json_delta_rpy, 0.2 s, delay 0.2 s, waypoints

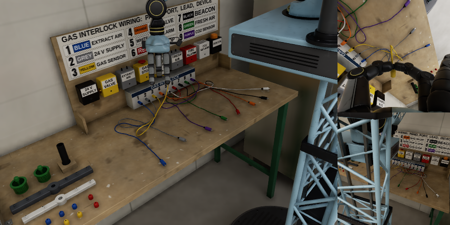R 608 121 251, -7 13 -99, -76 64 13, 0, tips 0 -14 158, 30 125 156, 0 9 160, -30 124 157. Base. Camera -261 834 757, 65 -55 -53, -69 -72 -9

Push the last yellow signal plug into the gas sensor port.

{"arm": {"position": {"x": 51.2, "y": -103.9, "z": -20.9}, "rotation": {"roll": 0.3, "pitch": 0.9, "yaw": -22.8}, "thumb": {"thumb_x": 0.0, "thumb_y": 3.3, "thumb_z": -1.7}, "index": {"index_x": 0.0, "index_y": 1.2, "index_z": -0.8}, "middle": {"middle_x": 0.0, "middle_y": -4.6, "middle_z": -2.7}, "ring": {"ring_x": 0.0, "ring_y": -0.3, "ring_z": 0.4}}, "base": {"forward": 0.0, "left": 0.0, "turn_left": 0.1}}
